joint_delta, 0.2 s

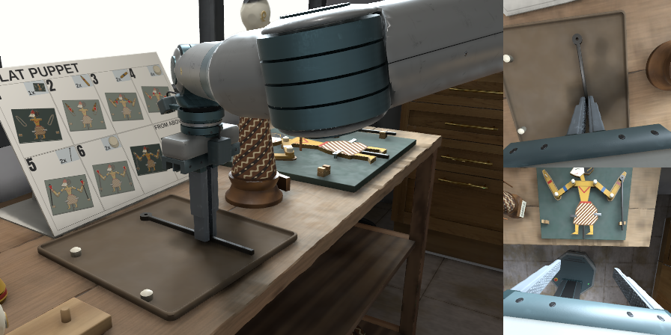R joints 107 33 -79 128 -66 97 -82, 416 -112 286, 0 0 -100, 0 -100 0, 128. L joints 62 73 -70 105 80 -85 36, 519 493 20, 0 -1 -100, 7 -100 1, 7. Torso joints 614. Base. Camera -11 1004 365, 61 -73 -31, -76 -65 0

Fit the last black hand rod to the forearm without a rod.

R500500500501500500500500 L522510509514517473511493 B500500500
